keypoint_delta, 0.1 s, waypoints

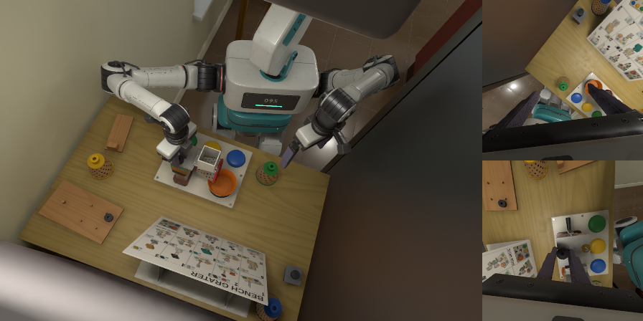R -82 965 424, 0 100 0, 56 0 83, 29. L 293 812 397, 0 100 0, -85 0 -52, 128. Base. Camera 1171, 12 91 40, 99 -13 0

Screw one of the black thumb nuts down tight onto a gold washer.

R500499501498500513504500485 L500500500500500501501500500 B500500500
